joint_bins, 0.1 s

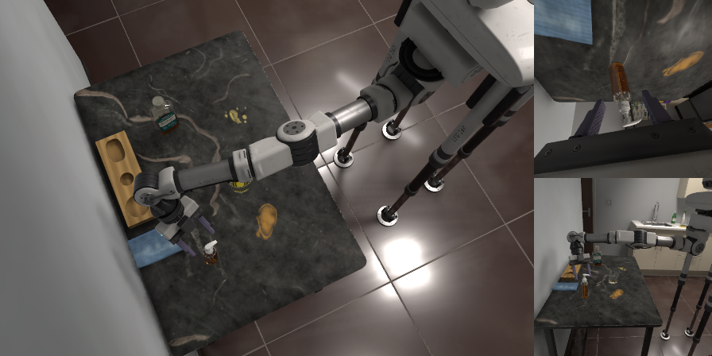R joints -4 98 121 29 87 106 53, 905 19 866, -19 56 -81, -95 -31 1, 65. Torso joints 559. Base. Camera 926 329 2102, -20 -27 -94, -84 55 2

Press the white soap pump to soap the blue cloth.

124 131 121 130 122 126 120 103 128 128 128 128
